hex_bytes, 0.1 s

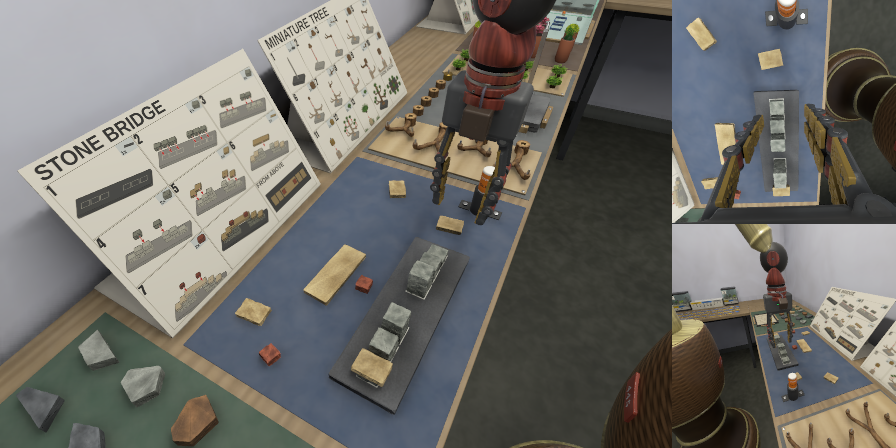R 174 400 459, -1 100 -1, 86 1 -51, 57. Base. Camera 545, -3 70 72, 100 4 0

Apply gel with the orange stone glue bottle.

9388117C0800800800914800800800
